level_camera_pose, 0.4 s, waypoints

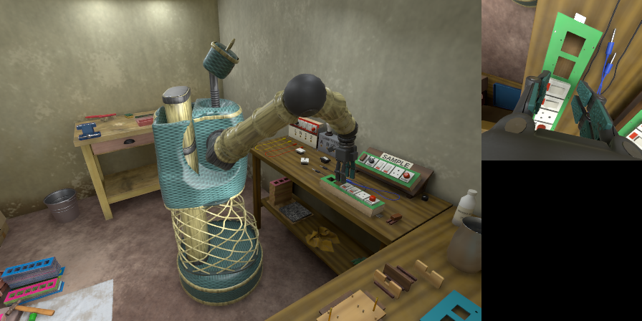R 461 610 1032, 8 99 -6, 84 -4 54, 50. Base. Camera 1444, -2 44 90, 100 4 0
R615653508508599494584496554050 B500500500

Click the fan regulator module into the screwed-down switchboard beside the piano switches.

R604653543538592490560484578072
